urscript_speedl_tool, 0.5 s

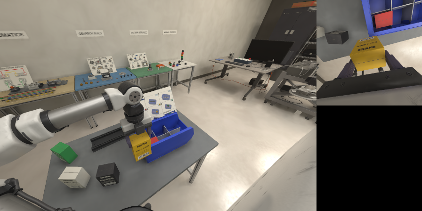R -80 391 283, 5 100 -8, 88 0 48, 79. Base. Head -28 36. Camera 685, 0 59 81, 100 0 0

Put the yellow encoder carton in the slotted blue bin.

speedl(in_tool([0.055, 0.234, -0.003, 0.00, 0.00, 0.00]), a=5)
rq_move(78)
set_base([0.000, 0.000, 0.000])
set_head([0.00, 0.00])
